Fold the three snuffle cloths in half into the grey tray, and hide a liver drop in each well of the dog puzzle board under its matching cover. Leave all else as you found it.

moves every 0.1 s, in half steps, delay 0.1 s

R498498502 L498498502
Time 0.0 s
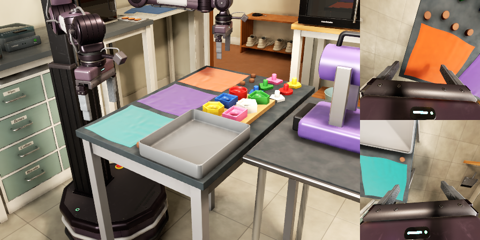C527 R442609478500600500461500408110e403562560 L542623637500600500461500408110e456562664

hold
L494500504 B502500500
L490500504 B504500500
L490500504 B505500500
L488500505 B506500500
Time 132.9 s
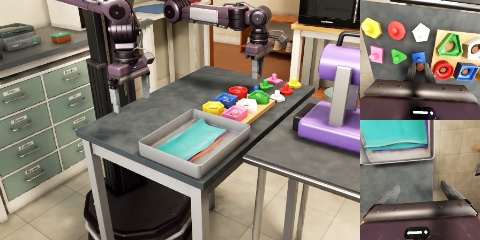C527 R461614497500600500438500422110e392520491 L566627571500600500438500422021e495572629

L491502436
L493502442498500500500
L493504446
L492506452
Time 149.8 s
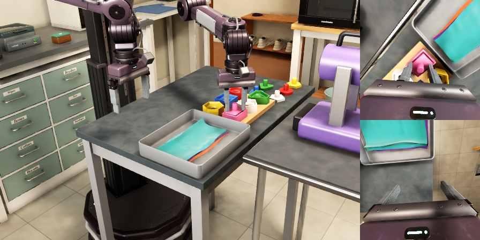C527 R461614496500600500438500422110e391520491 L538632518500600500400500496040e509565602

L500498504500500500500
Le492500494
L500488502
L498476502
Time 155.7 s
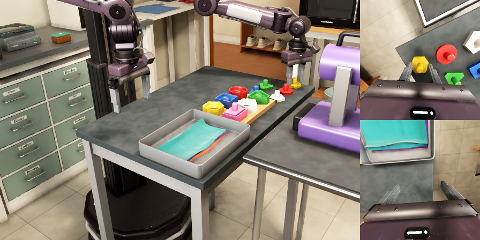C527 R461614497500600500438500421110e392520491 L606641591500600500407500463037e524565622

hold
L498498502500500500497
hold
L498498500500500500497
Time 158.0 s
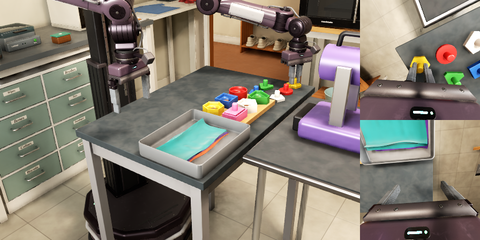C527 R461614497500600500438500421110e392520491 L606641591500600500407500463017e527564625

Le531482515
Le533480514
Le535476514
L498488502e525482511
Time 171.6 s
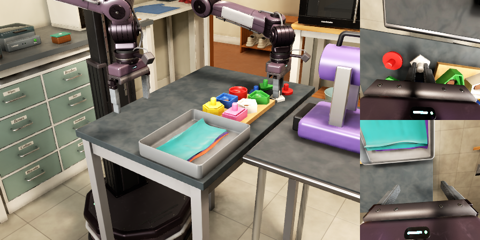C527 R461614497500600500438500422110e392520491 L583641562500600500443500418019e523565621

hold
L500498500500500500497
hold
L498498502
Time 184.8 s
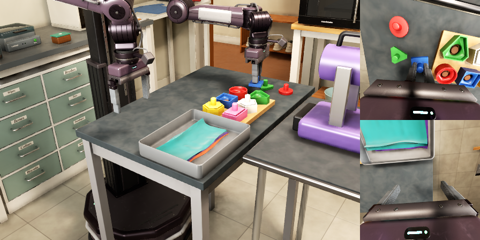C527 R461614497500600500438500422110e392520491 L566631575500600500445500416017e499572625

L485480489500502500500
L477482483500506500500
L473484477500506500500
L469488473500506500500e493498482
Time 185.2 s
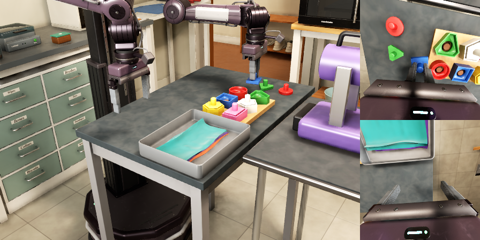C527 R461614497500600500438500421110e392520491 L562626571500600500443500418017e495572622

L465490470500508500500
L462490468500508500500
L460492466500508502500
L458496464500510502500
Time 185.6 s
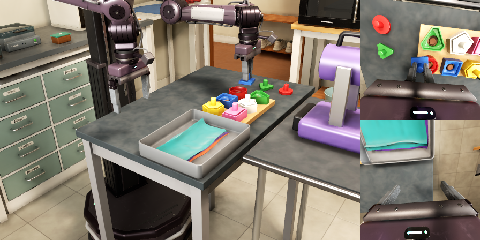C527 R461614497500600500438500422110e392520491 L555624564500600500438500421017e493572620

L456498464500510500500
L458500466500508500500
L460502466498508500500
L462504468498508500500
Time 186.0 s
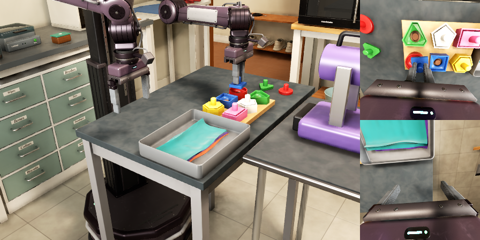C527 R461614497500600500438500422110e392520491 L545624556500600500433500426017e491572619

L465504470500508500500
L469504471500508500500
L473506475500506500500
L477508481500506502500
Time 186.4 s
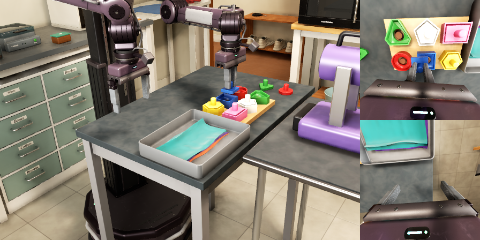C527 R461614496500600500438500422110e392520491 L538626549500600500429500430017e492572620

L483508489
L490510494498502500500
L496508498
L498506502
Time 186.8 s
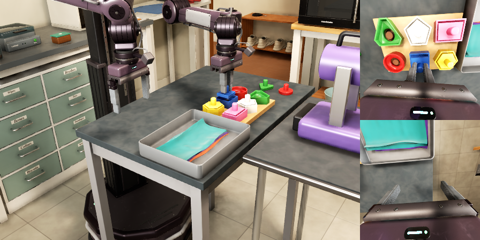C527 R461614496500600500438500422110e392520491 L535628546500600500427500432017e494572620

hold
hold
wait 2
L500500504
L502502504
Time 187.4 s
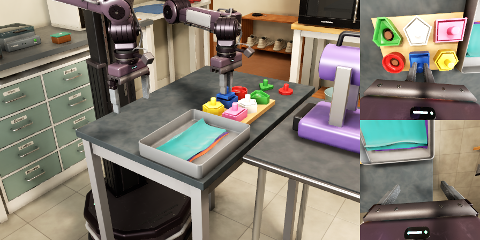C527 R461614496500600500438500422110e392520491 L534629546500600500427500432017e495572621

L502504502
L500504502
hold
L500502502
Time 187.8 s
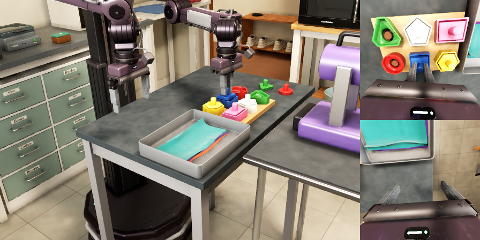C527 R461614496500600500438500422110e392520491 L535630546500600500427500432017e496572621

L500504502500500500500
L500504502
L500504502
L500506502
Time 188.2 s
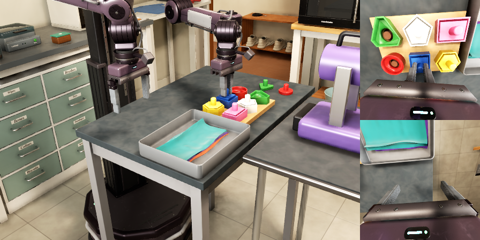C527 R461614497500600500438500421110e392520491 L535631546500600500427500432017e497572621

L500506502
hold
hold
L498502504500500500523
hold
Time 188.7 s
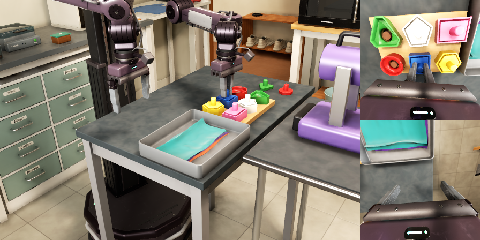C527 R461614497500600500438500422110e392520491 L535632546500600500427500432017e498572622

hold
hold
L500498502
hold
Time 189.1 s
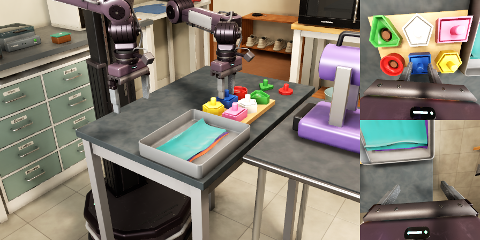C527 R461614496500600500438500421110e392520491 L535632546500600500427500432040e498572622

hold
hold
L500486500
L500476502
L498474502
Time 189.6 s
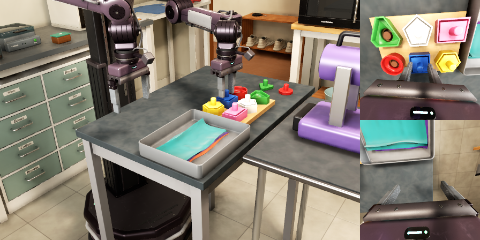C527 R461614497500600500438500421110e392520491 L535630546500600500427500432040e497572622

L500476504
L504478506
L509480512500498500500
L515484519500496500500
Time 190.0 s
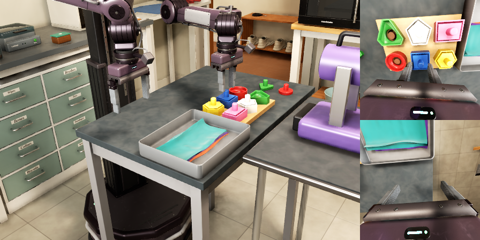C527 R461614496500600500438500422110e392520491 L535625546500600500427500432040e493572619

L523486529500492500500
L532490537500490500500e496498490
L536490538500490500500
L540492542500490500500
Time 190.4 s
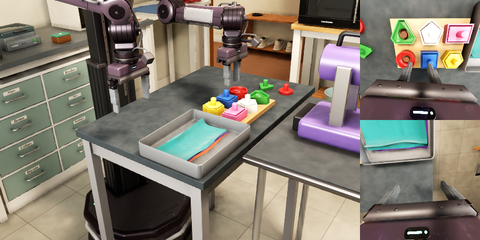C527 R461614497500600500438500422110e392520491 L541623553500600500431500427040e490571618

L544494546502488500500
L546494550502486500500
L548494552500486500500
L551496554500486500500
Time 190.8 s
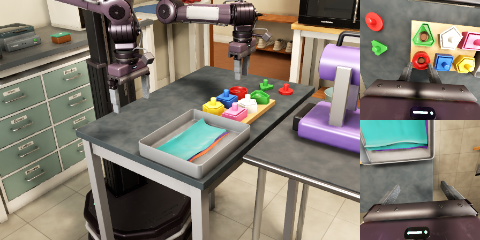C527 R461614497500600500438500421110e392520491 L551621563499600500439500421040e489571617

L551498554500486498500
L551502554500486498500
L549504554500486500500
L546504550500486500500
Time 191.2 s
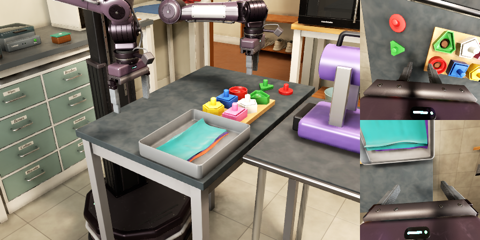C527 R461614497500600500438500421110e392520491 L562622574500600500448500415040e491571618

L546506548500488498500
L542508546500488498500
L536510540500488500500
L532518535500490500500
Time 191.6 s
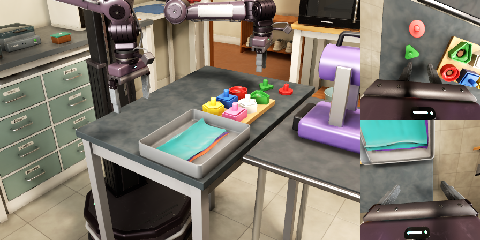C527 R461614497500600500438500422110e392520491 L572623584500600500456500410040e495572619

L527524529500494500500
L517532521500496500500
L509540514500496500500
L502544508
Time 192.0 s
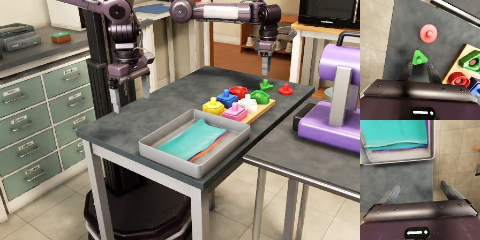C527 R461614497500600500438500422110e392520491 L578630589499600500461500408040e501572624

L500542502e528498537
L498536500
L498528502
L498518502
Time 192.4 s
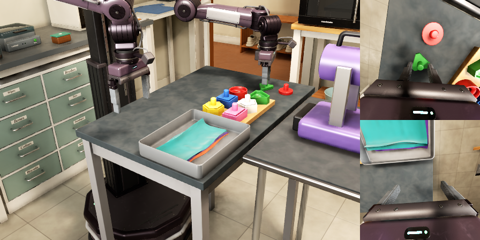C527 R461614497500600500438500422110e392520491 L578639590499600500461500408040e505571631

L498508502
hold
L498500500
hold
hold
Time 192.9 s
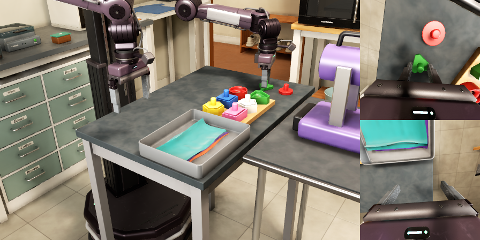C527 R461614497500600500438500422110e392520491 L578641590499600500461500408040e506571633

hold
hold
hold
L498498500
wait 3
L498498500500500498497
hold
L498498502500500500500
hold
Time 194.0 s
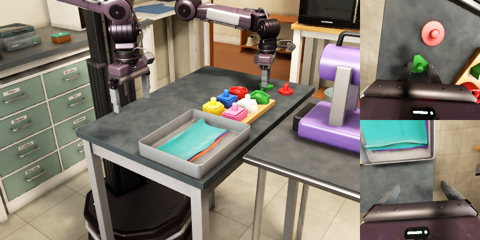C527 R461614497500600500438500421110e392520491 L578641589500600500461500408040e506571633

hold
L500498502500500500497
hold
L498498502500500500497
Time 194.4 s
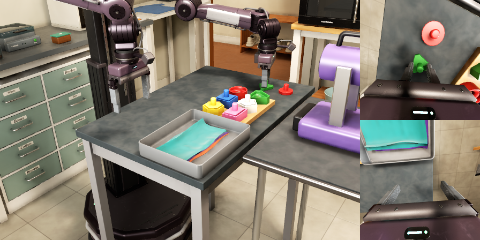C527 R461614497500600500438500422110e392520491 L578641589500600500461500408034e506571633

hold
L498500500500500500497
hold
L500498502500500500497
